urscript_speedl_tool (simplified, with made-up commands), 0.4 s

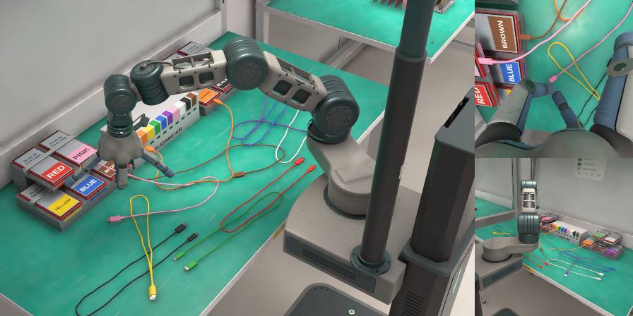R -293 1085 1197, -11 99 -3, 26 0 -97, 0, tips 0 -11 155, 123 0 138, 0 8 154, -124 0 139. Base. Camera 1201, 0 64 77, 100 0 0

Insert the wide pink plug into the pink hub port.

speedl(in_tool([-0.107, 0.024, 0.063, -0.01, -0.11, -0.08]), a=5)
rq_move(255)
set_thumb([0.000, -0.026, 0.015])
set_index([0.006, 0.000, -0.002])
set_middle([0.000, 0.039, 0.025])
set_ring([-0.006, 0.000, -0.006])
set_base([0.000, 0.000, 0.000])
